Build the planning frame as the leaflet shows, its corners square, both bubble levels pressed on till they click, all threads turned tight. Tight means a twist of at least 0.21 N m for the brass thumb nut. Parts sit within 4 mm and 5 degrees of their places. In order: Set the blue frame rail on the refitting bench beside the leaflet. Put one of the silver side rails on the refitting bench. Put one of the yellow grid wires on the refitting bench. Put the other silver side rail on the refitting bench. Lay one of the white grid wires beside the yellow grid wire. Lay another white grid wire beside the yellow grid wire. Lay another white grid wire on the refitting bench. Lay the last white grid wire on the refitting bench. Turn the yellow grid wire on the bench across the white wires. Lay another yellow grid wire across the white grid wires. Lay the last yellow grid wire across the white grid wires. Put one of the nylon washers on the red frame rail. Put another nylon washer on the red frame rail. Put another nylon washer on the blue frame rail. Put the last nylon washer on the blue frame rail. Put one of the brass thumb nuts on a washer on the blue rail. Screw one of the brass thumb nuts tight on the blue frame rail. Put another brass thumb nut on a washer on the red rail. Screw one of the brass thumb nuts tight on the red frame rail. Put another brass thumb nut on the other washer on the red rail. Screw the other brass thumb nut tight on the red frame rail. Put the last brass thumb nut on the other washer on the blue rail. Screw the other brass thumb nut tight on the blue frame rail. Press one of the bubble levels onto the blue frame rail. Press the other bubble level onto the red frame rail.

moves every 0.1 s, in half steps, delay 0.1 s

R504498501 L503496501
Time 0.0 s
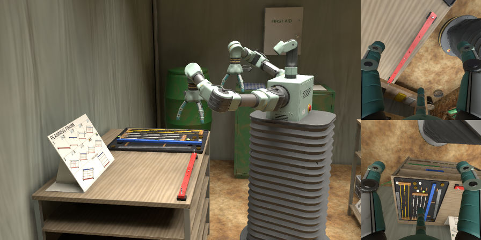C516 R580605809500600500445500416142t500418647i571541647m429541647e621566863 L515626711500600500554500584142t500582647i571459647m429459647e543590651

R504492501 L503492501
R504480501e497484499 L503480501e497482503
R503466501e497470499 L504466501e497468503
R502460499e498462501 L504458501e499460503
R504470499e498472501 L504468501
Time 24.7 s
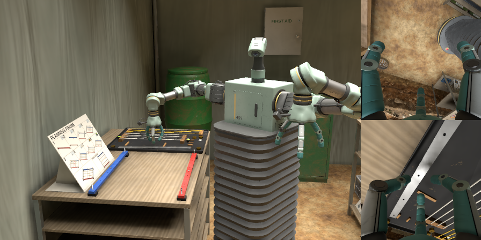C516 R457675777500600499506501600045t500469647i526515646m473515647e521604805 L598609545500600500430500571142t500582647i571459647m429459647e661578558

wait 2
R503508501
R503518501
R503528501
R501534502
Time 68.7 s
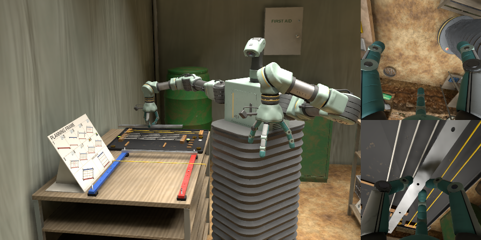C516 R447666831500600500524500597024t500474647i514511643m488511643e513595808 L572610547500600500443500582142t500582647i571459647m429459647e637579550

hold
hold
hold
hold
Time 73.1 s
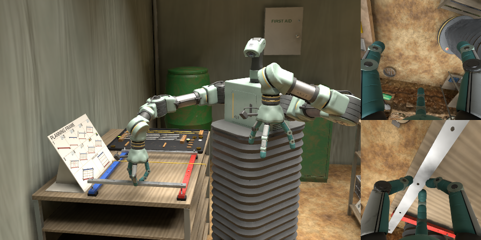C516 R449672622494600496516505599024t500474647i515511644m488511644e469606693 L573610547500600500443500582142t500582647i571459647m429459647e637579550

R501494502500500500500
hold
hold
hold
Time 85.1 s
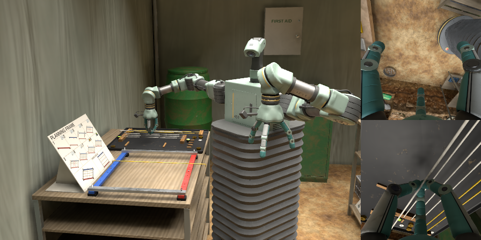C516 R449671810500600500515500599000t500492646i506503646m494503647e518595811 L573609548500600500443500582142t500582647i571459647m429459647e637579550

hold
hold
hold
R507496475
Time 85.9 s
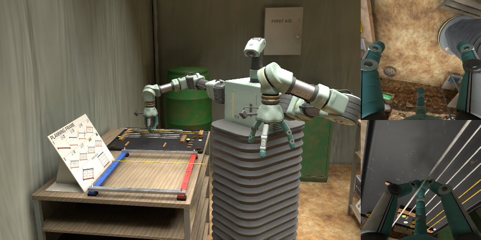C516 R450668803500600500515500599000t500492646i506503646m494503647e519593811 L573609548500600500443500582142t500582647i571459647m429459647e637579550

R526494347e475510489
R529492341e463508483
R530492339e448508475
R530492339e436510466
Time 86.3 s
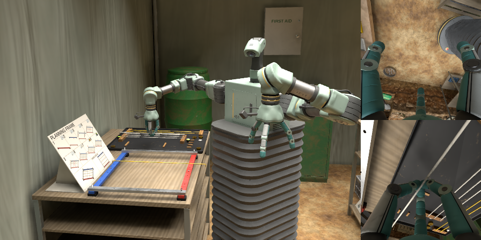C516 R454668779500600500514500599000t500492646i506503646m494503647e516595810 L573609547500600500443500582142t500582647i571459647m429459647e637579550

R527494338
R527494338
R528494340
R527496344
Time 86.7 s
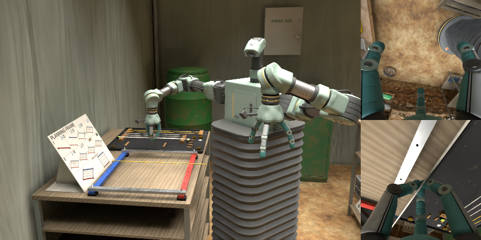C516 R458667753500600500514500599000t500492646i506503646m494503647e505596804 L573609547500600500443500582142t500582647i571459647m429459647e637579550

R526504353
R522518373499498498500
R520534399
R514548432
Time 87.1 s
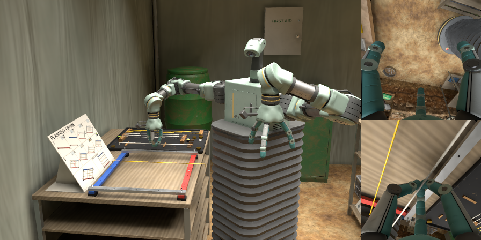C516 R461668729500600501514500599000t500492646i506503646m494503647e490598792 L573610547500600500443500582142t500582647i571459647m429459647e637579550

R509558461
R505552484
R503542495
R503524501
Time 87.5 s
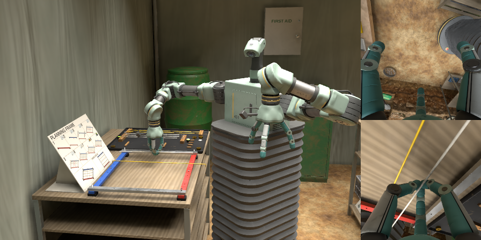C516 R463676720501600500513499599000t500492646i506503646m494503647e484602785 L573610547500600500443500582142t500582647i571459647m429459647e637579550

hold
hold
hold
hold
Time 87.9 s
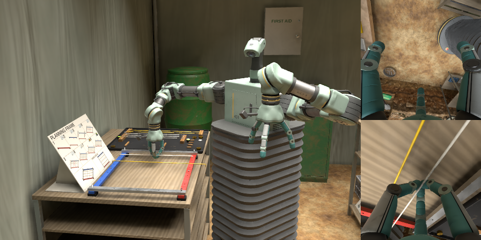C516 R463680720501600500513500599000t500492646i506503646m494503647e484603785 L573609547500600500443500582142t500582647i571459647m429459647e637579550

hold
hold
R501496502
hold
hold
R501498502
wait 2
R503498501498500501500
hold
R503498501497500503500
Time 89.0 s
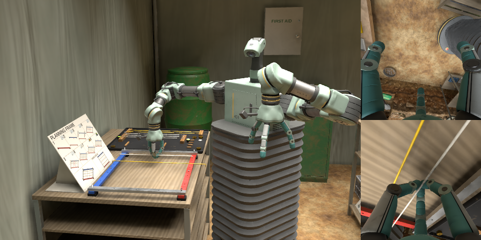C516 R463680720501600500513500599000t500492646i506503646m494503647e484603785 L573609547500600500443500582142t500582647i571459647m429459647e637579550

R501498502495500504500
hold
R501498502494500502500
R503500501494502502500
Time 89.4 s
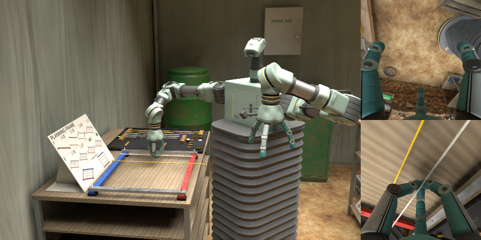C516 R462680720499600498513503599000t500492646i506503646m494503647e485603786 L573609547500600500443500582142t500582647i571459647m429459647e637579550

R503500501494502502500
R503502501494500502500
R501506502
R501510502496500501500
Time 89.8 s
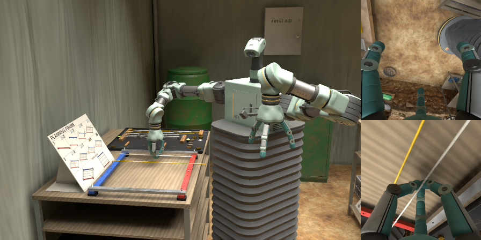C516 R463680720498600495514505599000t500492646i506503646m494503647e486603787 L573609547500600500443500582142t500582647i571459647m429459647e637579550

R501512502
R501514502
R503514503
R503514503
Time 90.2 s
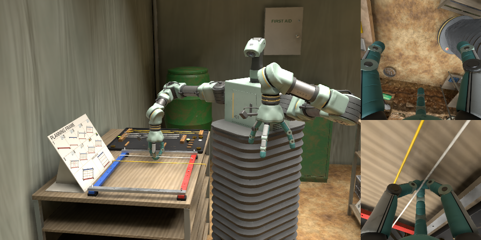C516 R462682720498600493514507599000t500492646i506503646m494503647e486603788 L573609547500600500443500582142t500582647i571459647m429459647e637579550

R503512503
hold
hold
hold
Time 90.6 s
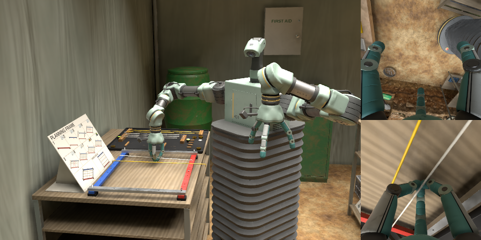C516 R463685720498600493514507599000t500492646i506503646m494503647e486604788 L573609547500600500443500582142t500582647i571459647m429459647e637579550

hold
R501492502
R501486502
R501478502
R503474501t500503499i496498497m505498497
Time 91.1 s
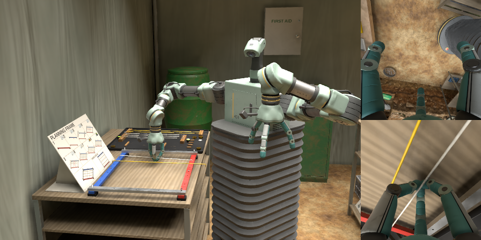C516 R462684720498600493514507599000t500492646i506503646m494503647e486604788 L573609547500600500443500582142t500582647i571459647m429459647e637579550

R502474499t500504499i494497497m506497497
R502476499t500506497i492496495m508496495
hold
hold
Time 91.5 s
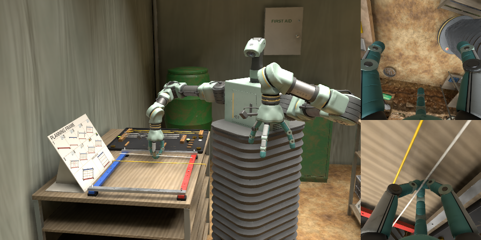C516 R463680720498600493514507599000t500493646i506503646m494503647e487603788 L573609547500600500443500582142t500582647i571459647m429459647e637579550

hold
hold
hold
R502498499499500498500
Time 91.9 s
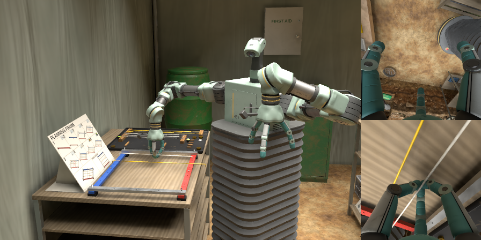C516 R463680720498600493514507599000t500493646i506503646m494503646e487602788 L573609547500600500443500582142t500582647i571459647m429459647e637579550

hold
R501498497499498498500
hold
hold
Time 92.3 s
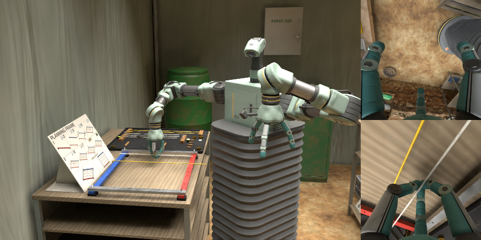C516 R463680720499600493514507599000t500493646i506503646m494503646e487603788 L573609547500600500443500582142t500582647i571459647m429459647e637579550

hold
R503500501
R503504501
R503510501
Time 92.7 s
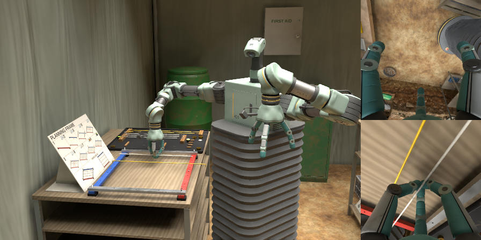C516 R463680720499600493513507599000t500493646i506503646m494503646e487603788 L573609547500600500443500582142t500582647i571459647m429459647e637579550

R503512501
R503516501
R503516501
R501516504e494498494
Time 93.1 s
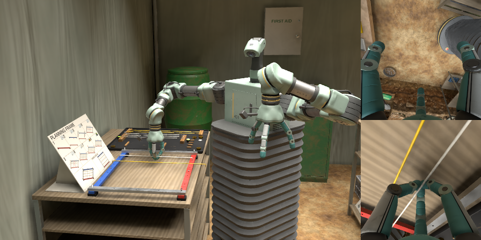C516 R463682720499600493513507599000t500493646i506503646m494503646e486603788 L573609547500600500443500582142t500582647i571459647m429459647e637579550

R501512504
R501508502501502502500
hold
hold
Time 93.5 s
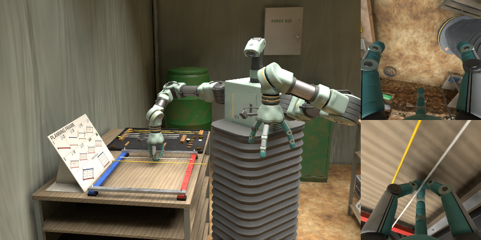C516 R463685720499600493514507599000t500493646i506503646m494503646e486603787 L573609547500600500443500582142t500582647i571459647m429459647e637579550

R503498501500500500500
hold
hold
Rt500504498i494496496m507496496
Rt500498499i500500498m500500498
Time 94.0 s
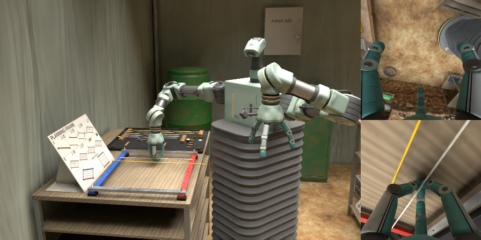C516 R463685720498600494514507599000t500493646i506503646m494503646e486603787 L573609547500600500443500582142t500582647i571459647m429459647e637579550

Rt500491500i508505500m492505500
Rt500489501i510506501m490506501
Rm492505501
hold
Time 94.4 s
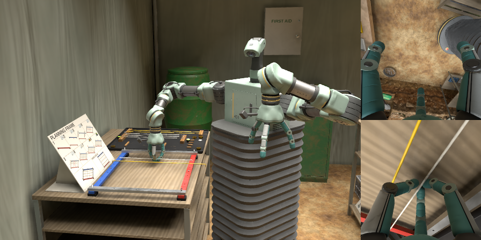C516 R463685720498600494514507599012t500485646i512507646m488507646e486603787 L573609547500600500443500582142t500582647i571459647m429459647e637579550

Rt500499500
Rm499501500
R501498504
hold
hold
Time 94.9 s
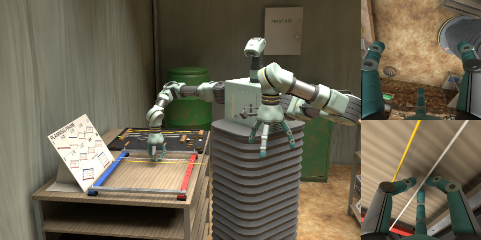C516 R463685720498600494514507599022t500481647i516509647m484510647e486603787 L573609547500600500443500582142t500582647i571459647m429459647e637579550

R503498503
R503490503
R503478503
R502456506
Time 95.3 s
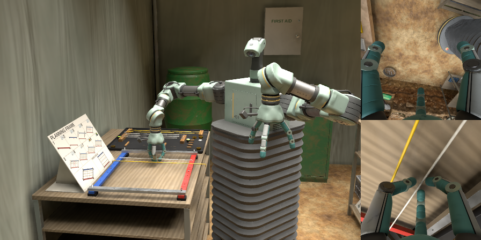C516 R463685721498600494514507599022t500481647i516509647m484510647e486603787 L573609547500600500443500582142t500582647i571459647m429459647e637579550

R501436508
R497426524t500502499i497498498m503498499
R496426547t500506498i492496497m507496497
R492438578502500499500t500501499i498499499m502499499
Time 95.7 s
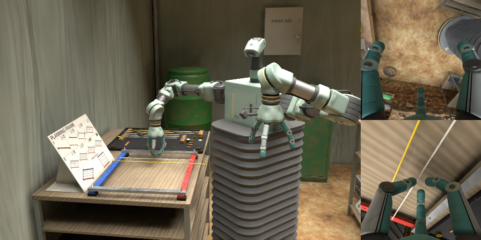C516 R463675723498600493514507599019t500482646i515509646m485509646e488601790 L573609547500600500443500582142t500582647i571459647m429459647e637579550

R488456611t500503499i496497498m504498498
R484474638504500499500t500498502i503502502m497501502
R481488655
R480494664504502499500t500498501
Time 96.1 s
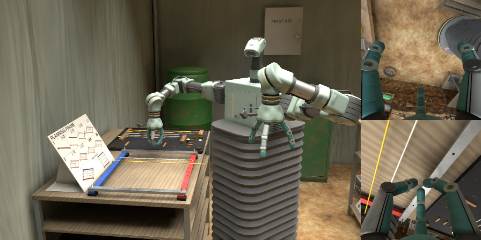C516 R460668740499600495514506599014t500484646i513507646m487507646e499597799 L573609547500600500443500582142t500582647i571459647m429459647e637579550

R478498667e579484548
R478498667504500499500e572490540
R480498666504500499500
R481498668504500501500
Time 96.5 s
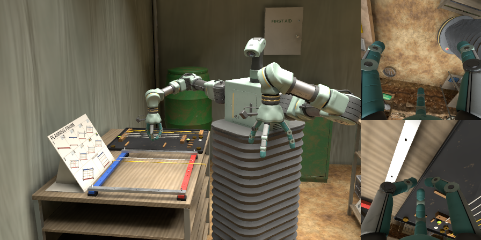C516 R457668767499600496514504599018t500483647i514509647m485508647e512594808 L573609547500600500443500582142t500582647i571459647m429459647e637579550

R481498668504500501500
R480498666504500501500
R480498664504500501500e510500505
R482504653504500501500
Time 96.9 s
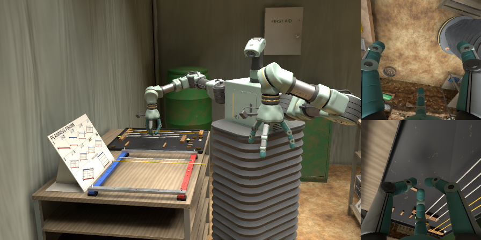C516 R454668794500600498515502599018t500483647i515509647m485508647e520592811 L573609547500600500443500582142t500582647i571459647m429459647e637579550

R484514633504500501500
R489526602
R493534570504500499500
R498532540
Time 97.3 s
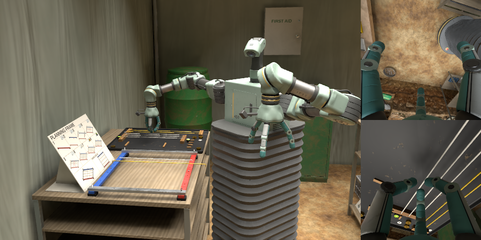C516 R451671815500600499515501599018t500483647i515509647m485508647e519593811 L573609548500600500443500582142t500582647i571459647m429459647e637579550

hold
hold
R503498501
hold
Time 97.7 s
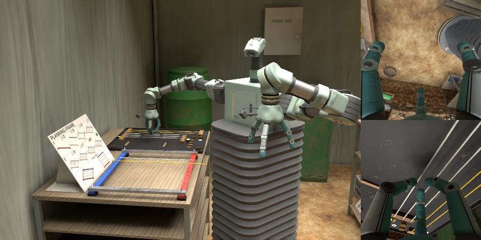C516 R451675819500600500515500599018t500483647i515509647m485508647e517594810 L573609547500600500443500582142t500582647i571459647m429459647e637579550

hold
hold
hold
R502498499
R503498497
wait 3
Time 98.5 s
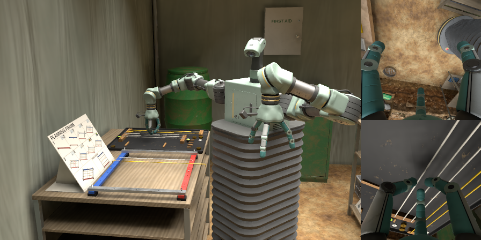C516 R451675818500600500515500599018t500483647i515509647m485508647e517594810 L573609547500600500443500582142t500582647i571459647m429459647e637579550

R503504501
R503514501
R501524502
R501530502
R501532502
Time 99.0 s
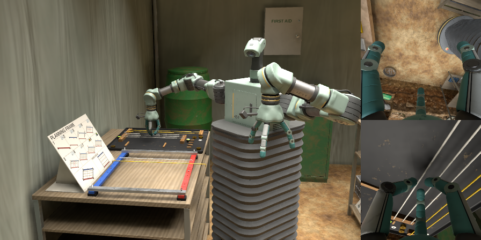C516 R451678818501600500515500599018t500483647i515509647m485508647e516594810 L573609547500600500443500582142t500582647i571459647m429459647e637579550

R502532499
R502528499
R502524499
hold
